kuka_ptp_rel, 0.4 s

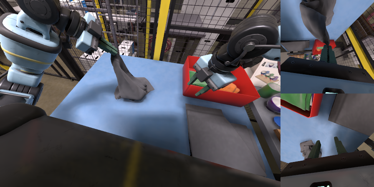R joints 141 38 -108 112 -77 74 -56, 478 -141 197, 10 10 -99, -81 -57 -14, 45. L joints 83 47 -23 118 82 -93 150, 510 214 289, 42 -52 -74, 91 20 37, 3. Torso joints 405. Base. Head 14 54. Camera 185 18 499, 56 14 -81, 25 -97 0

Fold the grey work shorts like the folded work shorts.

R: PTP_REL {A1 -0.18, A2 -0.02, A3 -0.10, A4 -0.03, A5 -0.10, A6 -0.12, A7 -0.02}
L: PTP_REL {A1 -6.10, A2 4.90, A3 1.71, A4 -4.48, A5 3.27, A6 2.39, A7 -9.25}
L: GRIP(5.8)
SET_torso({t1 1.0})
